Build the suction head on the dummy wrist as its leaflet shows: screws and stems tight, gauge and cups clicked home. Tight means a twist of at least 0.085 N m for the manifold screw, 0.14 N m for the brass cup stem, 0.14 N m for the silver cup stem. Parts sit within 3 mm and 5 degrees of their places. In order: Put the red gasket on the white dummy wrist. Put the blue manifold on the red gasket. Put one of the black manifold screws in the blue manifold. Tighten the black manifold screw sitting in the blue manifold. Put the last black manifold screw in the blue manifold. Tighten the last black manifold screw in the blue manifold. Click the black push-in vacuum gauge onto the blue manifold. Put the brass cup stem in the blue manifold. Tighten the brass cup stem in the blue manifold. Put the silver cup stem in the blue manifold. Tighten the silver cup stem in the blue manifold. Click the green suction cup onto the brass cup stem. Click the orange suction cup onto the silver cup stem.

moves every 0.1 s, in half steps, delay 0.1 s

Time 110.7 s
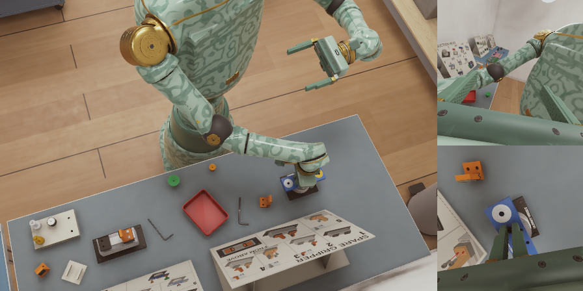C566 R583831367500600499500501600008e513775386 L567745419408507462461491592110e614771506

R503500503501614498500
R503500503501614498500e504502514
R503500503501614498500
R503500503501612498500
R503500503501612498500
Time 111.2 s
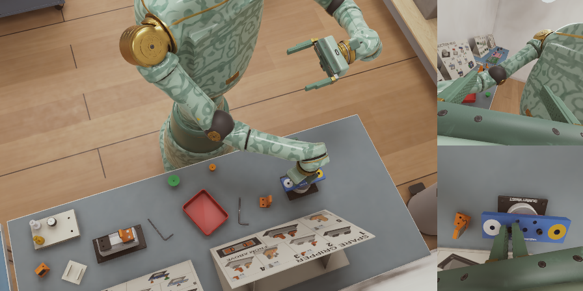C566 R583831367500600499586500551008e514776391 L567745419408507462461491592110e613771506

R501500502501614498500
R501500502501614498500
R501500502501612498500
R501498502501612498500e505502516
R501498502501606498500
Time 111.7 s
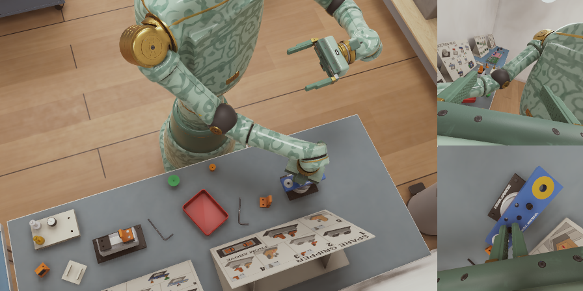C566 R583832367500600500588500453008e516777397 L567745419408507462461491592110e613771506

R501498502501568498500
hold
hold
hold
R501498502500496500510
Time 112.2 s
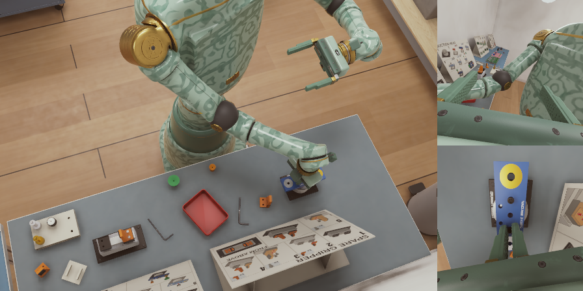C566 R583832367500600500555500417008e517777399 L567745419408507462461491592110e613771506

R501498502500484500509
R500500500500448500500
R498500499500410500500
R498500499500392500500
R498500499500390500500
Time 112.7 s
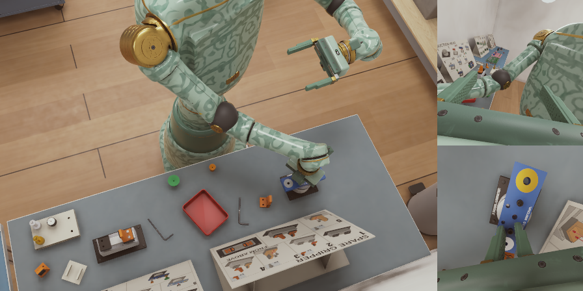C566 R583832367500600500582500442017e517777397 L567745419408507462461491592110e613771506

R500500500500390500500e489498474
R500500500500390500500
R498500499502390501500
R498500499500388500500
R500500500500388500500
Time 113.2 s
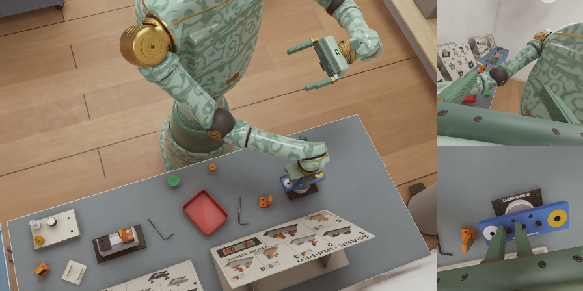C566 R583831367500600500592500540017e514776391 L567745419408507462461491592110e613771506

R499500502500390500500
R498500499500390500500
R498500499499388502500
R498500499499388502500
R498500499500390500500
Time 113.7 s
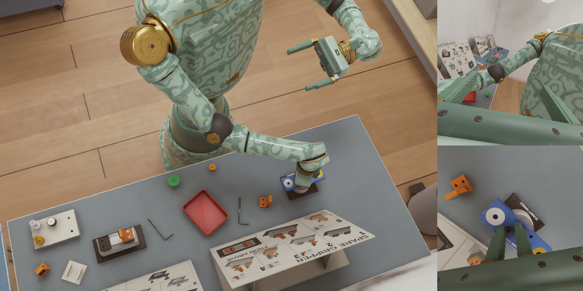C566 R583831367501600500501500600017e513774386 L567745419408507462461491592110e613771506

R498500499500390500500
R498500499500390500500
R500500500500390500500
R500500500500388500500
R500500500500388500500
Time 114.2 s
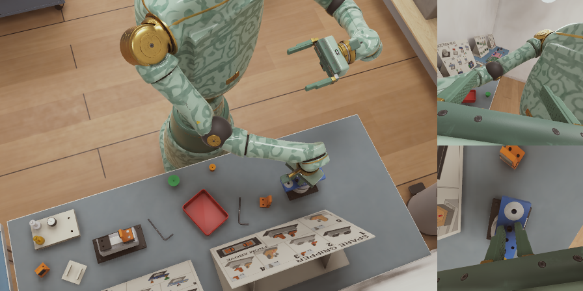C566 R583831367501600500421501562018e512773383 L567745419408507462461491592110e613771506

R498500499498390499500
R498500499498390499500
R500502500500388500500
R500502500500388500500
R501502498500390500500
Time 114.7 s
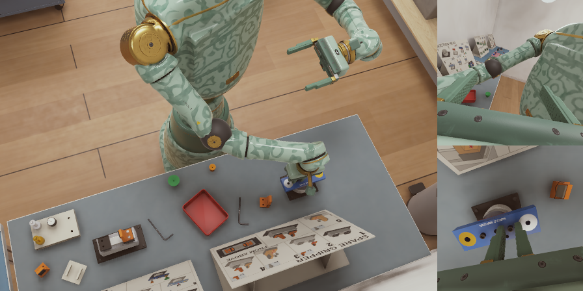C566 R583831368500600500411500454017e512771380 L567745419408507462461491592110e613771506

R501502498500390500500
R501502498500388500500
R498502501500388500500
R498502501500398500483
R498502501500440500500
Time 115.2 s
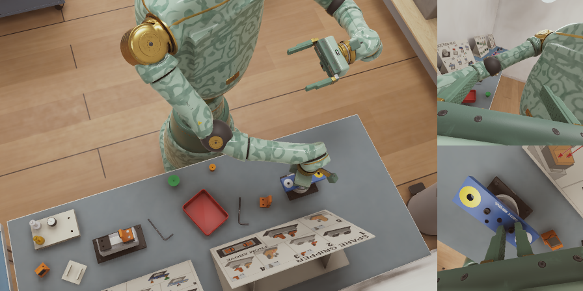C566 R583831367501600500483500401017e512770379 L567745419408507462461491592110e613771506

R498502499500492500500
R499502504500546500500
R499502504500586500500
R499502504501604498500
R499502504501608498500
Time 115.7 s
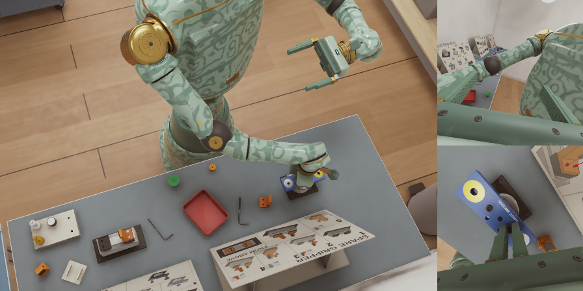C566 R583831367500600500478500403009e512770379 L567745419408507462461491592110e613771506

R499502504500608500500e501502504
R499502504502606501500
R501502504502606499500
R501500504501608498500
R501500504500608500500
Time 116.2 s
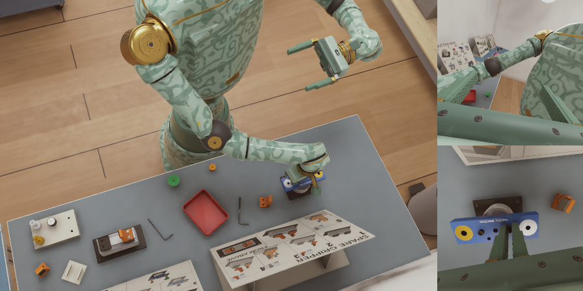C566 R583831367501600500407500463009e512771380 L567745419408507462461491592110e613771506

R501500504502608499500
R501500504502606499500
R503500505501606498500
R503500505500606500500
R503500505501608498500
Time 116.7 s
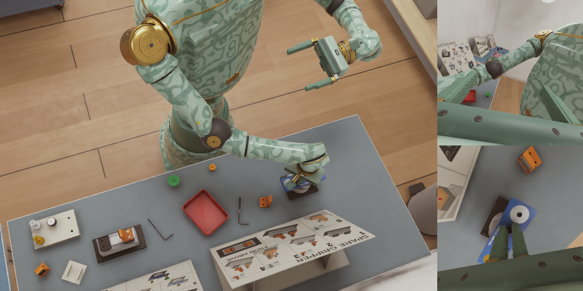C566 R583831367500600499417501556009e512773383 L567745419408507462461491592110e613771506

R503500505501608498500
R503500505501608498500
R503500505501608498500
R503500503501608498500
R503500503501606498500e503504509
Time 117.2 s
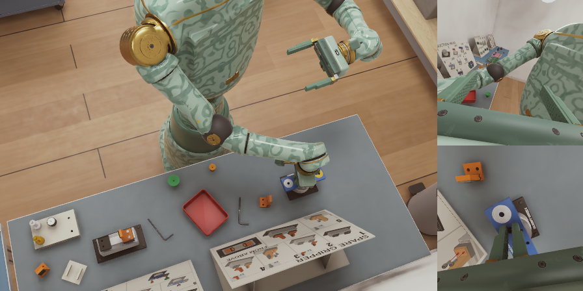C566 R582831367500600499510501600009e513775387 L567745419408507462461491592110e613771506

R503500503501606496500
R503500503501608496500
R503500503501608498500
R504500501501608498500
R504500501501600498500
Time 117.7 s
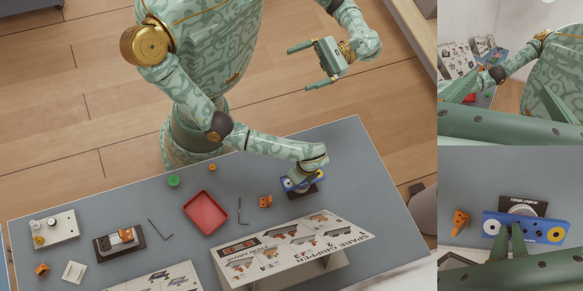C566 R583831367500600499583500556009e514776390 L567745419408507462461491592110e614771506

R504500501501564498500
R501500502501526498500
hold
hold
R501498502500496500510
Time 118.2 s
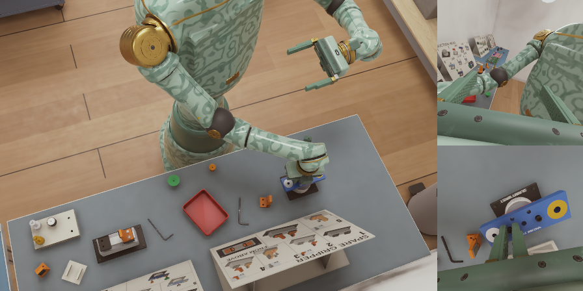C566 R583832367501600499599500513009e514777393 L567745419408507462461491592110e614771506

R501498502500484500509
R502500501500452500500
R500500500500418500500
R500498500500400500500e492492477
R498498499500398500500
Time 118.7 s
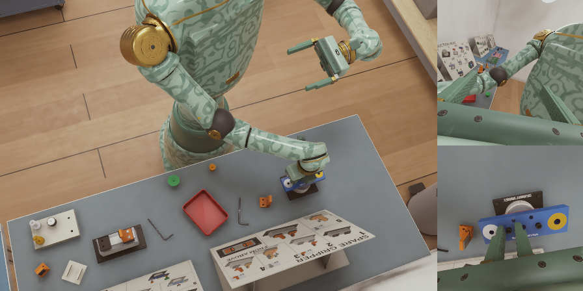C566 R583831367501600499589500546018e514776391 L567745419408507462461491592110e614771506

R498500499502398501500
R500500500500404500482
R500500500500444500500
R499500502502496501500
R501500504500546500500
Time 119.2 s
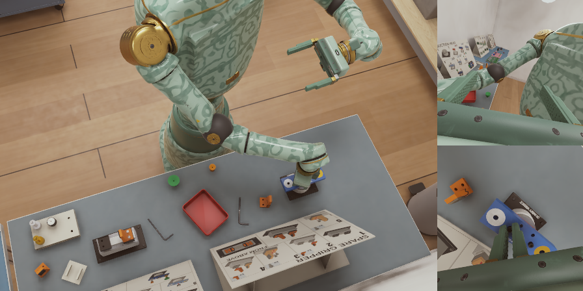C566 R583831367501600500528500596009e513775387 L567745419408507462461491592110e613771506

R501500504500582500500
R499498504501600498500
R501498504501602498500
R501498504502602499500
R501498504502602499500e507502512
